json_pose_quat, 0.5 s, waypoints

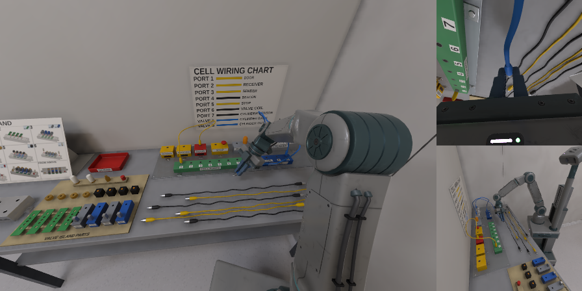R 475 194 77, -26 44 -86, -72 -68 -13, 11. Base. Head 14 37. Camera 7 172 579, 77 20 -61, 25 -97 0
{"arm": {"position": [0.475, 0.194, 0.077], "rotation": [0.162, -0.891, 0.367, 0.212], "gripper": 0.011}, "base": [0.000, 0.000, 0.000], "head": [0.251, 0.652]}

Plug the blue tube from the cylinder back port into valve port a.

{"arm": {"position": [0.519, 0.087, 0.138], "rotation": [0.140, -0.971, 0.193, -0.011], "gripper": 0.000}, "head": [0.250, 0.653]}
